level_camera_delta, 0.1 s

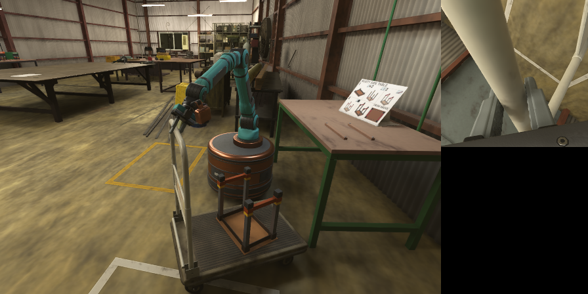R -200 355 952, -39 69 -61, 73 64 25, 25. Base. Camera 1214, 0 40 91, 100 -1 0

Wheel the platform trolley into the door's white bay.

R502498501500500500475 B491497500
